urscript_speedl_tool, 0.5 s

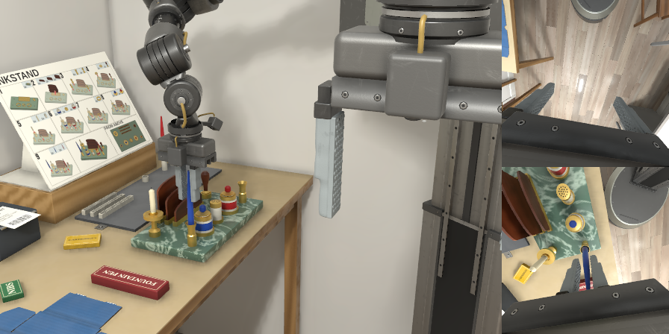R -134 457 1099, 0 100 0, 89 0 -46, 19. L 110 165 358, 0 100 0, 90 0 -44, 110. Base. Camera 1398, 0 34 94, 100 1 0

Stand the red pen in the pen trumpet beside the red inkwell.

speedl(in_tool([0.046, -0.040, -0.155, 0.01, 0.01, 0.07]), a=5) # right
rq_move(210) # right
speedl(in_tool([0.000, 0.000, 0.000, 0.00, 0.00, 0.00]), a=5) # left
rq_move(0) # left
set_base([0.000, 0.000, 0.000])
